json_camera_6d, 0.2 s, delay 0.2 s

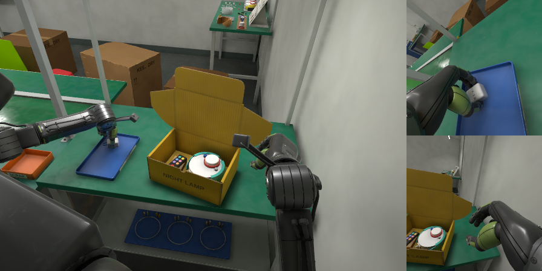R 134 52 625, -27 28 92, 59 -71 39, 26, tips 15 26 125, 24 68 125, 6 68 125, -10 40 66, -21 39 60. L -375 27 1072, -12 81 58, 28 59 -76, 31, tips 15 -23 124, 23 -70 126, 6 -70 126, -10 -40 62, -21 -39 56. Base. Camera 716, 4 -79 -62
{"right": {"position": [0.134, 0.052, 0.625], "rotation": [-0.760, -0.649, -0.021, 0.592, -0.706, 0.388], "gripper": 0.026, "thumb": [0.015, 0.026, 0.125], "index": [0.024, 0.068, 0.125], "middle": [0.006, 0.068, 0.125], "ring": [-0.010, 0.040, 0.066], "little": [-0.021, 0.039, 0.060]}, "left": {"position": [-0.375, 0.027, 1.072], "rotation": [0.953, -0.066, 0.295, 0.276, 0.589, -0.759], "gripper": 0.031, "thumb": [0.015, -0.023, 0.124], "index": [0.023, -0.070, 0.126], "middle": [0.006, -0.070, 0.126], "ring": [-0.010, -0.040, 0.062], "little": [-0.021, -0.039, 0.056]}, "base": [0.000, 0.000, 0.000]}

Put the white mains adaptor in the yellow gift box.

{"right": {"position": [0.134, 0.052, 0.625], "rotation": [-0.760, -0.649, -0.021, 0.592, -0.706, 0.388], "gripper": 0.026, "thumb": [0.015, 0.026, 0.125], "index": [0.024, 0.068, 0.126], "middle": [0.006, 0.068, 0.125], "ring": [-0.010, 0.041, 0.066], "little": [-0.021, 0.039, 0.060]}, "left": {"position": [-0.374, 0.021, 1.067], "rotation": [0.953, -0.066, 0.296, 0.276, 0.589, -0.759], "gripper": 0.016, "thumb": [0.016, -0.036, 0.121], "index": [0.023, -0.063, 0.124], "middle": [0.006, -0.063, 0.124], "ring": [-0.010, -0.040, 0.058], "little": [-0.021, -0.040, 0.053]}, "base": [0.000, 0.000, 0.000]}
